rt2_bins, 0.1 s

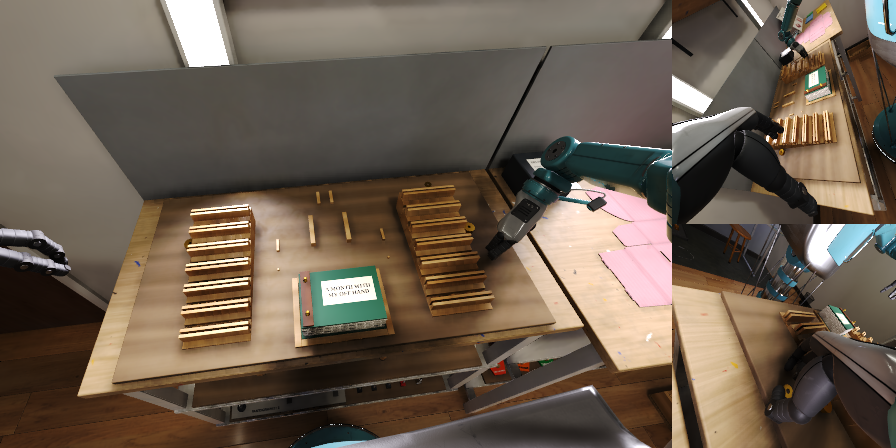R 422 -446 810, 0 0 -100, -44 90 0, 16, tips 17 25 106, 17 69 107, 6 44 74. L 361 330 1055, 0 0 -100, -49 87 0, 96, tips 15 12 123, 21 -106 124, 4 -106 125. Base. Head -12 52. Camera 133 -15 1382, 60 -13 -79, -20 -98 0

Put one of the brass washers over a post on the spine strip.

0 128 128 129 128 128 128 212 128 128 128 128 128 128 128 128 128 128 128 128 128 128 128 0 128 128 128 128 128 128 128 128 128 128 128 128 128 128
